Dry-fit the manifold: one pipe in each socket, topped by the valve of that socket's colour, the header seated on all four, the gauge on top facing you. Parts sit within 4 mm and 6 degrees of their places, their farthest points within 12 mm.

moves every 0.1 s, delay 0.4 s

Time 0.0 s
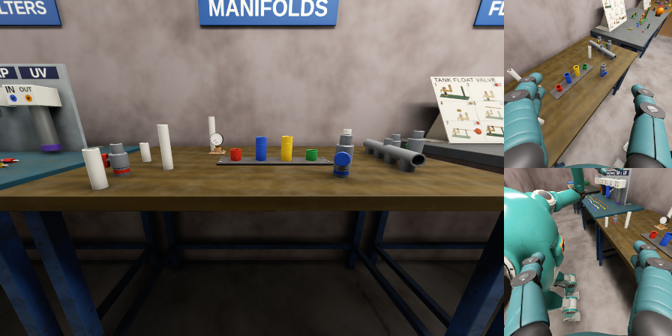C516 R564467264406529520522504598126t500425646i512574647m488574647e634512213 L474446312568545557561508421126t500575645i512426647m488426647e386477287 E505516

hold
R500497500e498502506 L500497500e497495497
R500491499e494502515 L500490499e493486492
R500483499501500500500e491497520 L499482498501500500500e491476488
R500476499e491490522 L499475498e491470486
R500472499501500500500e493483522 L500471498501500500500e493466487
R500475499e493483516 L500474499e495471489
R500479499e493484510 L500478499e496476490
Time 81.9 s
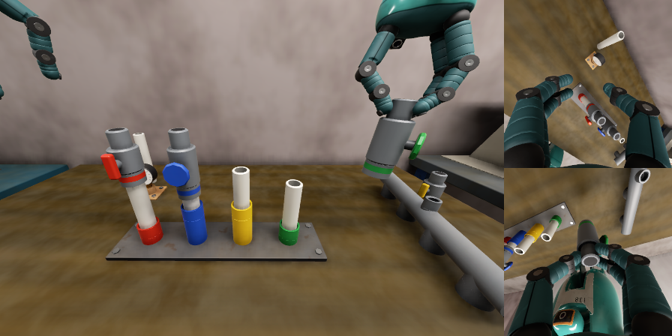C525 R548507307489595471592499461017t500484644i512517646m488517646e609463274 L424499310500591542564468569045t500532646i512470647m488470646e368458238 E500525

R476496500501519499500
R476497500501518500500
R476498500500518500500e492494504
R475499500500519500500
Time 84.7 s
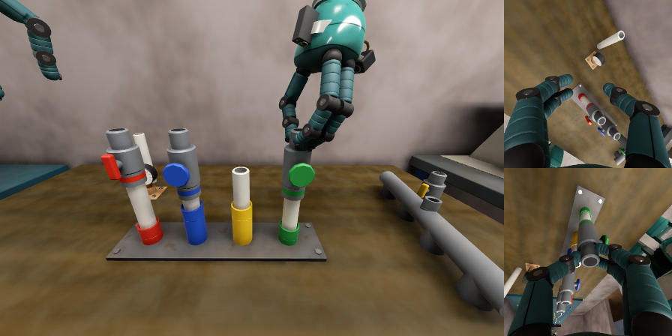C525 R519517308478596485540495408017t500484644i512518645m488517645e598466281 L424499310500591542564467569045t500532646i512470647m488470646e368458238 E500525

hold
R501509500t500519492i500484495m500485495
R501505500t500507498i500494499m500495499
R501503500t500499500i500501500m500501500
R501501499t500498500i500502500m500502500
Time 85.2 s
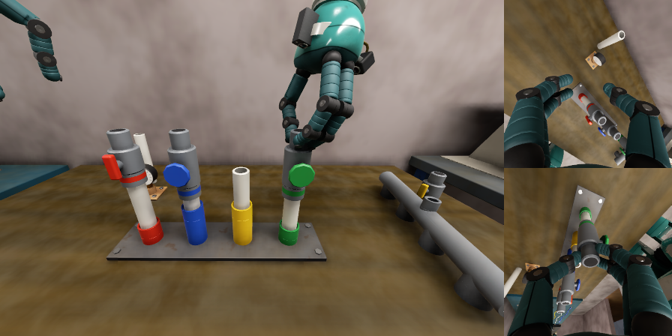C525 R519518308478596485540495408016t500484644i512518645m488517645e597466281 L424499310500591542564468569045t500532646i512470647m488470646e368458239 E500525

Rt500497500i500503500m500502500
R500501500t500496500i500504500m500503500
Rt500492500i500507500m500506500
R500500500t500492501i500504501
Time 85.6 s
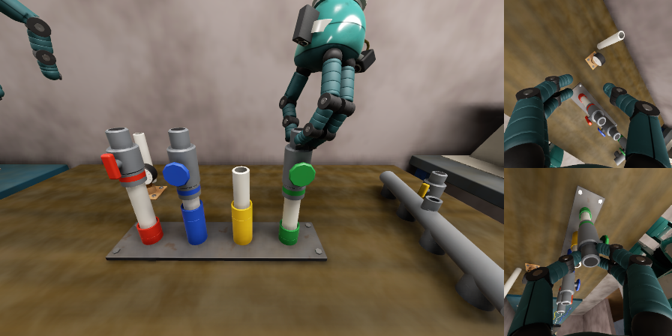C525 R519517308478596485540495408020t500482644i512520646m488519646e598465281 L424499310500591542564468569045t500532646i512470647m488470646e368458238 E500525

Rt500495501
R501498500t500494501i500504501m500506501
R503488501501499499500i500504500
R509479503503497499500i500504500
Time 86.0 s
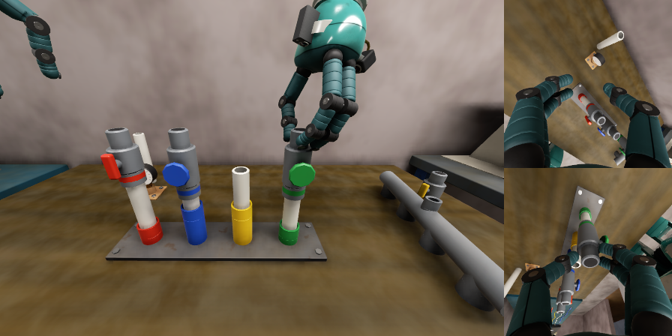C525 R519517308478596485540495408033t500475644i512525646m488524646e598465281 L424499310500591542564467569045t500532646i512470647m488470646e368458238 E500525

R525484508506494498500t500498500m500502500
R541496512508492496500
R549506514509491495500
R549510515510490495500
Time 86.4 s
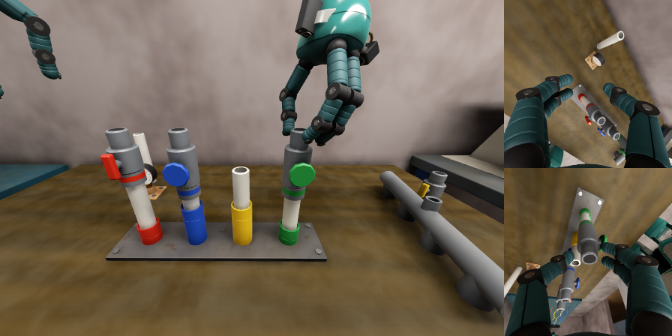C525 R521512308479597487542496409042t500470645i512529646m488529647e599463280 L424499310500591542564467569045t500532646i512470647m488470646e368458238 E500525

R548512515509490494500
R547512514509490494500e522497481
R547512514509490494500
R547512514509490493500
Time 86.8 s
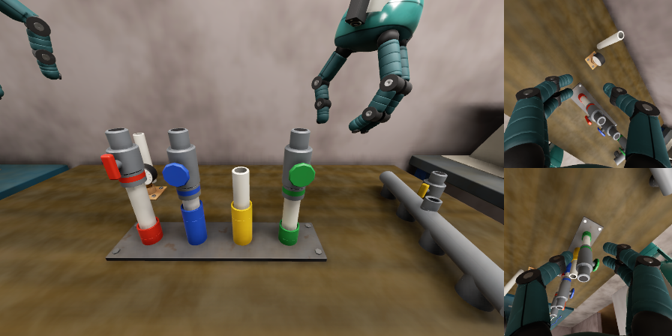C525 R541513314487599498553505416044t500469645i512530646m488530647e610461273 L424499310500591542564467569045t500532646i512470647m488470646e368458238 E500525

R548513514508490493500
R548513515508490493500
R548512515508490492500
R548512515508490492500
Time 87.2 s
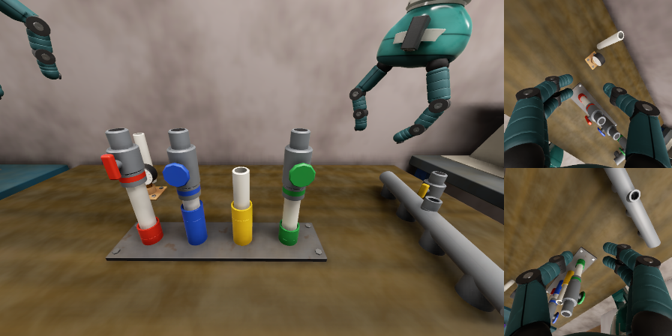C525 R562518321495599509566510426044t500469645i512530646m488530647e619461264 L424499310500591542564467569045t500532646i512470647m488470646e368458238 E500525

R548512515508490492500
R548513514508490491500
R547514514508491491500
R546516514507491491500e508500487
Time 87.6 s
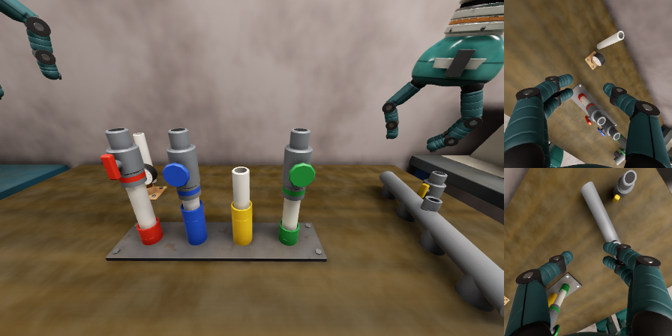C525 R583523328504598521578510438044t500469645i512530646m488530647e626462256 L424499310500591542564467569045t500532646i512470647m488470646e368458238 E500525

R541520512506491491500
R533522510506493492500
R518521505504495495500
R506516502502497497500
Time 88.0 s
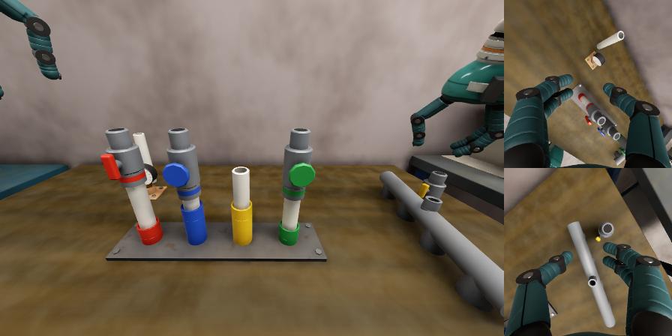C525 R606530335514593534588504452044t500469645i512530646m488530647e631463250 L424499310500591542564467569045t500532646i512470647m488470646e368458238 E500525

R500508501
hold
hold
hold
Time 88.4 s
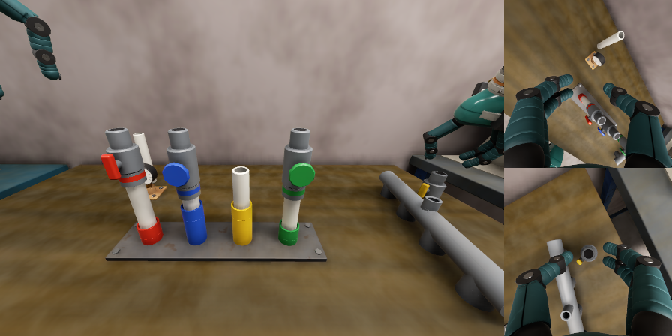C525 R613538337518590539591500458044t500469645i512530646m488530647e632465248 L424499310500591542564467569045t500532646i512470647m488470646e368458238 E500525

R499508499t500505500i500495500m500495500
R499515499
R500519500t500505500m500495500
R501519500t500505500i500495500m500495500
R500517500t500505500i500495500m500495500
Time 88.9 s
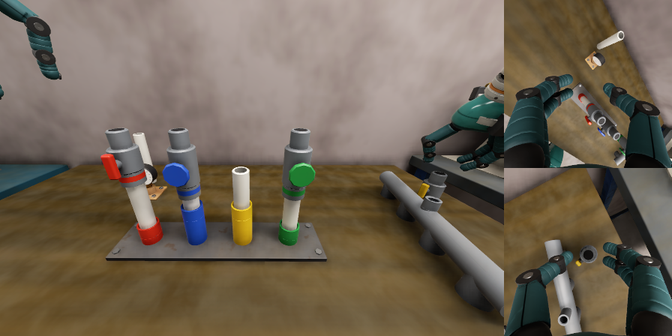C525 R613540337518590539591500458043t500470645i512529646m488529647e632466248 L424499310500591542564467569045t500532646i512470647m488470646e368458238 E500525

R499512500t500505500m500495500
R500506500t500505500i500495500m500495500
Rt500505500i500495500m500495500
R500500500t500505500m500495500
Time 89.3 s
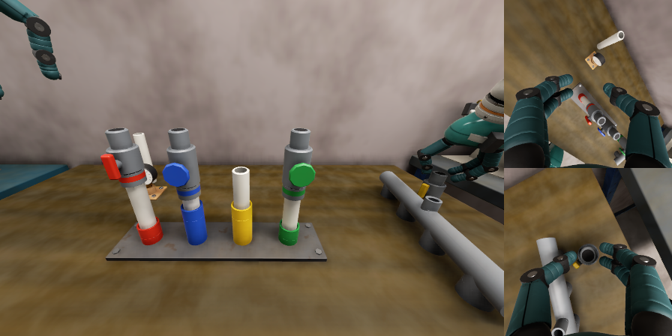C525 R613547337518590539591500458030t500476645i512523646m488523647e631470249 L424499310500591542564468569045t500532646i512470647m488470646e368458238 E500525

Rt500499500i500495500m500500499
Rt500505498i500496499m500495498
Rt500516493i500489496m500487495
Rt500527487i500482492m500480492
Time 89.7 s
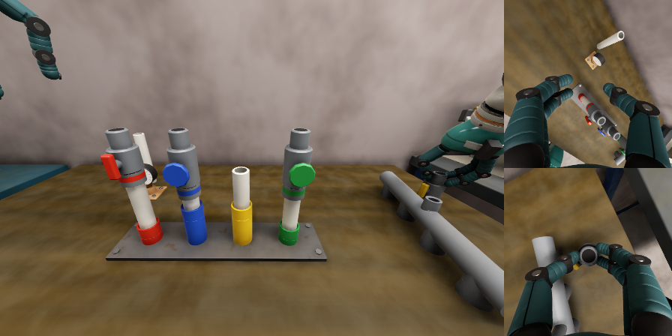C525 R613549337518590539591499458022t500480646i512518647m488519647e631471250 L424499310500591542564467569045t500532646i512470647m488470646e368458238 E500525

Rt500528486i500480491m500478491
Ri500479491
Ri500478490
R500499500
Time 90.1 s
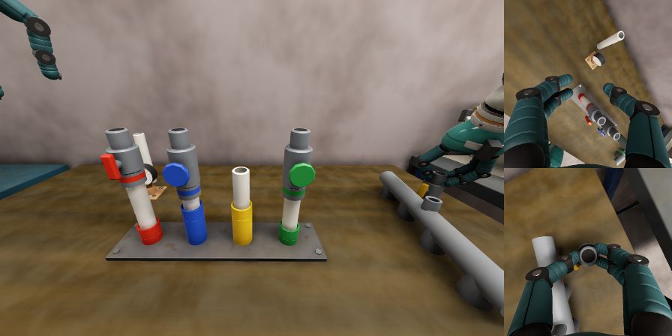C525 R613549337519590539591499458018t500482645i512517647m488518646e631471250 L424499310500591542564468569045t500532646i512470647m488470646e368458238 E500525

R498487500500498500500
R494472500500495500500
R483463499500491499500
R471463499500488499500
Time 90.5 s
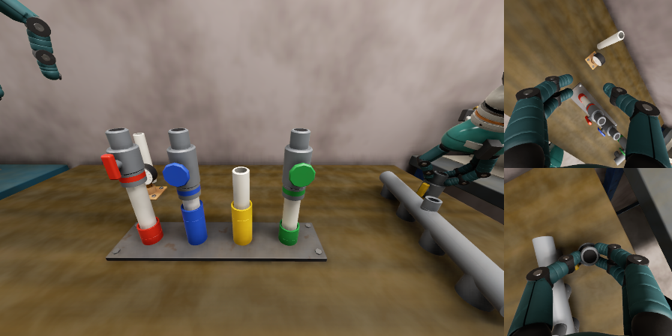C525 R613549337518590539591499458017t500483644i512517646m488517646e631470250 L424499310500591542564468569045t500532646i512470647m488470646e368458238 E500525

R463467499500488500500
R458472498500488500500e495489507
R455476497500487499500
R454478497500487499500
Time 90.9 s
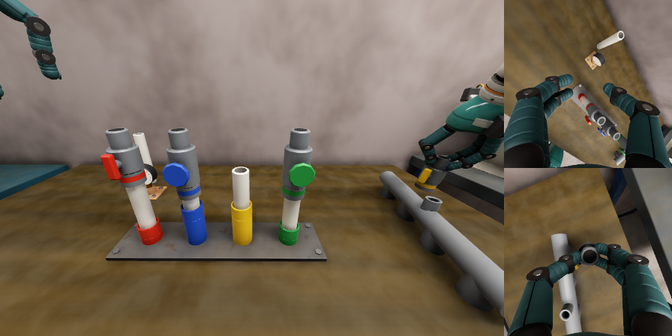C525 R606535337514590541595499470017t500483644i512517646m488517646e632465248 L424499310500591542564467569045t500532646i512470647m488470646e368458238 E500525

R454478497500487500500
R454479496500487500500
R453479495500488500500
R453478493499488500500
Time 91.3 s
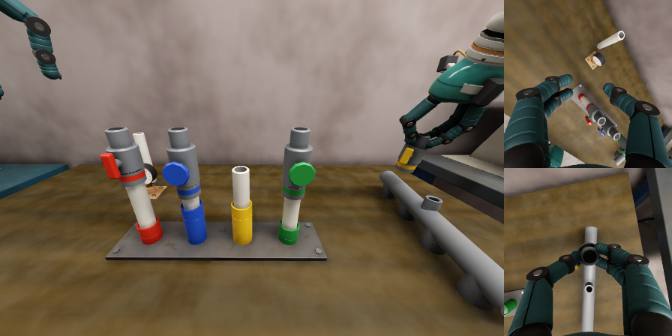C525 R587523335507590543599498488017t500483644i512517646m488517646e629461252 L424499310500591542564468569045t500532646i512470647m488470646e368458238 E500525

R454478491499487499500e484491517
R455479490500487499500e484490516
R455479488500487500500
R455481486499487500500
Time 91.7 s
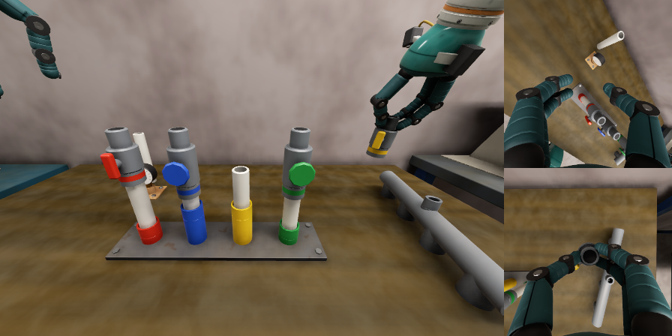C525 R566514333499590543600497507017t500483644i512517646m488517646e623460259 L424499310500591542564468569045t500532646i512470647m488470646e368458238 E500525

R456478486500488500500
R456479484500488500500
R457480482499487500500
R457480481499487499500
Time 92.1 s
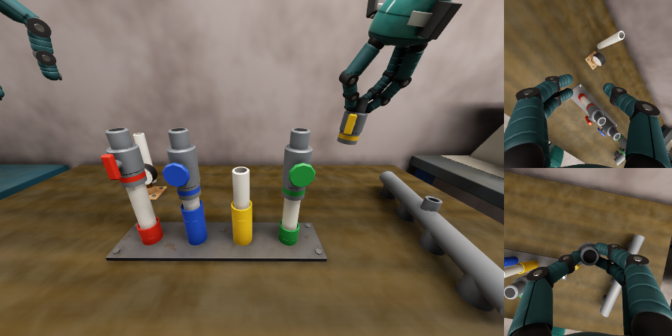C525 R546505328492590542596496526017t500483644i512517646m488517646e616456267 L424499310500591542564468569045t500532646i512470647m488470646e368458238 E500525

R457480480499488499500e473486515
R457481479500488500500
R457485479500487500500
R458493479499487500500
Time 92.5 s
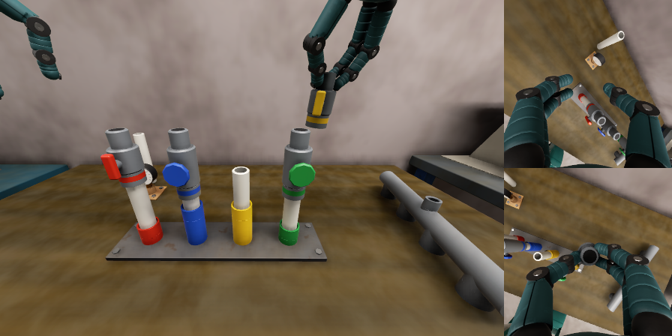C525 R527496320485591539590496544017t500483644i512517646m488517646e606452274 L424499310500591542564468569045t500532646i512470647m488470646e368458238 E500525

R462511481499487500500
R469528485499488500500
R481537491499489500500t500525488i500477489m500480492
R491536495500490500500
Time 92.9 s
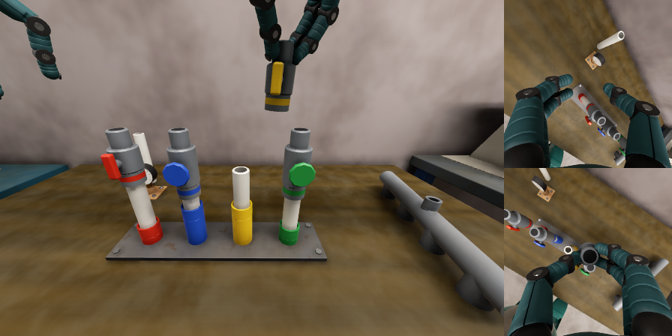C525 R508490311479591535580495560017t500483644i512517646m488517646e594448280 L424499310500591542564468569045t500532646i512470647m488470646e368458238 E500525

R498527498500493500500
R500516499
R500507500500499500500
R500503500
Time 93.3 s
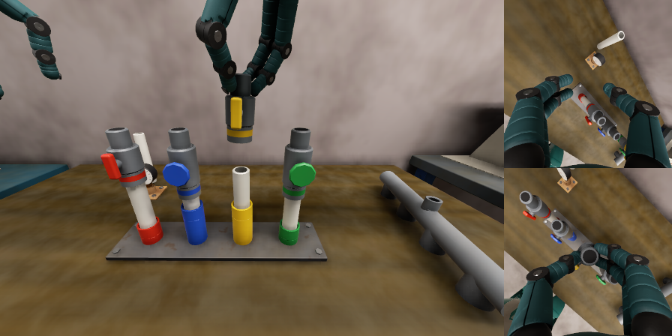C525 R498504306474592530568495573017t500483644i512517646m488516646e588456284 L424499310500591542564468569045t500532646i512470647m488470646e368458238 E500525

hold
hold
R500504500500500497500
R500507499500500495500
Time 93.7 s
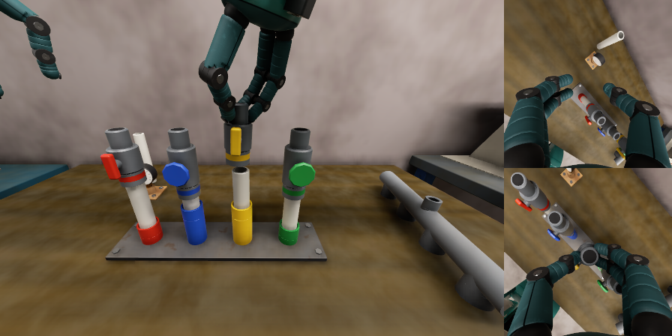C525 R498508306473592530566495575017t500483644i512517646m488516646e588459284 L424499310500591542564467569045t500532646i512470647m488470646e368458238 E500525

R499508499501500496500
R500508500
R500508500
R500508500e500501500
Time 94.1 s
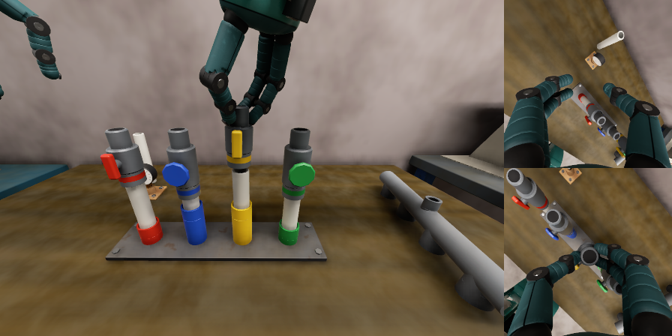C525 R498510306476593529566493575017t500483644i512517646m488516646e587459285 L424499310500591542564468569045t500532646i512470647m488470646e368458238 E500525

R500509500499500500500
R500510500
R500513500
R500514499
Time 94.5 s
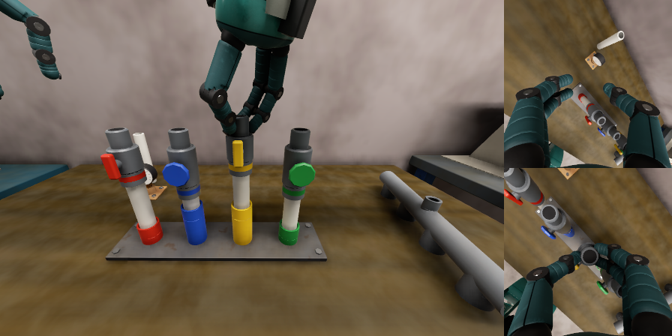C525 R498513306478593531566491575017t500483644i512517646m488516646e586460285 L424499310500591542564467569045t500532646i512470647m488470646e368458238 E500525

R500513499
R500513499
R500513499
R500514499t500526487i500479491
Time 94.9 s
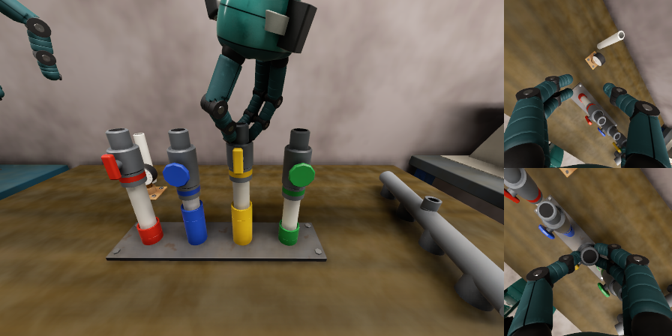C525 R498516306478593530566491575017t500483644i512517646m488516646e586461285 L424499310500591542564468569045t500532646i512470647m488470646e368458238 E500525

R500515499
hold
hold
hold
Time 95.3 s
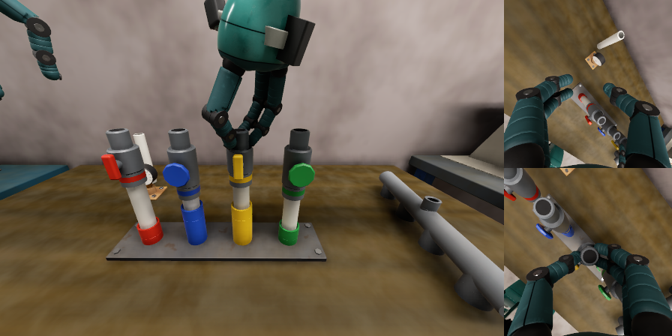C525 R498517307477592531566491575017t500483644i512517646m488517645e586462286 L424499310500591542564467569045t500532646i512470647m488470646e368458238 E500525

R500509500t500519491i500484494m500484495
R500505500t500507498i500494499m500494499
R500502500t500499500i500501500m500501500
R500501500t500498500i500502500m500502500
Rt500497500i500503500m500503500
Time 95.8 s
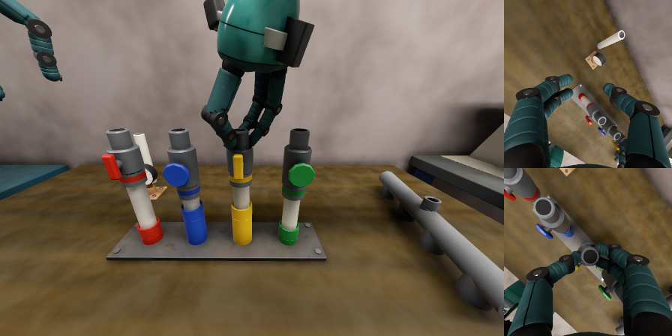C525 R498517307478592531566491575017t500484644i512518646m488517645e586462286 L424499310500591542564468570045t500532646i512470647m488470646e368458239 E500525

R500500500t500496500i500503500m500504500
R500500500t500493501i500506500m500507501
Rm500505501
Ri500503500
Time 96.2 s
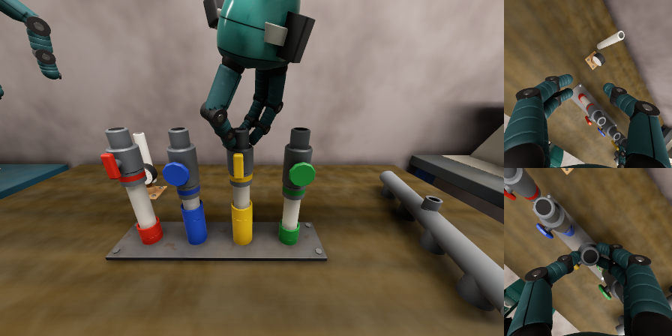C525 R498517306478593530566492575023t500481644i512521647m488520646e586462286 L424499310500591542564467569045t500532646i512470647m488470646e368458238 E500525

R500498500t500495500i500504500m500504500
R501485500499502500500t500488500i500511500m500511500
R503471501499505499500t500488500i500511500m500511500
R514463503498510498500m500509500
